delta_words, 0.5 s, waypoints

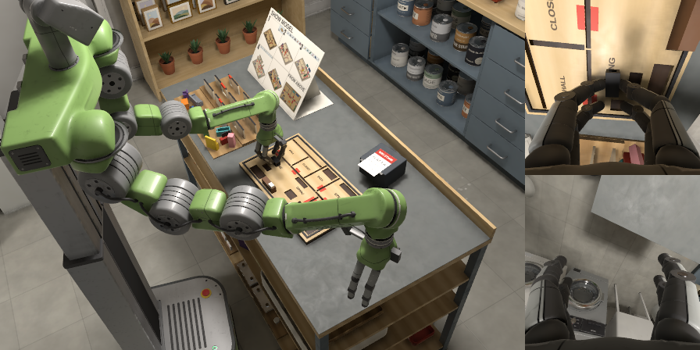R 163 1055 639, 0 100 0, 61 0 79, 126, tips 18 -74 147, 18 74 147, -18 74 147, -18 -74 147. L -92 1308 1313, 0 100 0, -82 0 -58, 16, tips 18 16 148, 18 -16 148, -18 -20 146, -18 20 146. Base. Camera 1353, -7 73 68, 100 10 0

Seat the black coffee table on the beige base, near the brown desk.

R right 0 L left 2 up 17 near 1 tipaway 0 close 16t500492496i500513495m500500500r500500500 B500500500
